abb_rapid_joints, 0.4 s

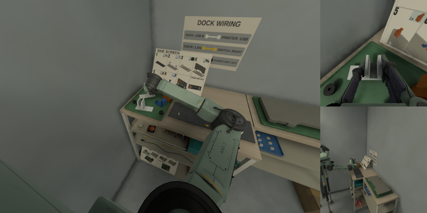R joints 22 87 -80 106 -126 65 50, 795 360 917, 60 47 -65, 62 -79 -1, 32. Torso joints 609. Base. Head 23 42. Camera 233 33 1345, 68 29 -68, 39 -92 0
MoveAbsJ [22.2,87.1,-80.5,105.8,-126.5,65.4,50.5], vmax, fine, tool0;
g_MoveTo 32.1;
Set_torso [609.3];
Set_base [0.0,0.0,0.0];
Set_head [23.2,42.5];

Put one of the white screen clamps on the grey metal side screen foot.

MoveAbsJ [29.5,90.2,-72.7,111.6,-113.2,66.1,39.4], vmax, fine, tool0;
g_MoveTo 19.5;
Set_base [0.1,0.1,0.0];
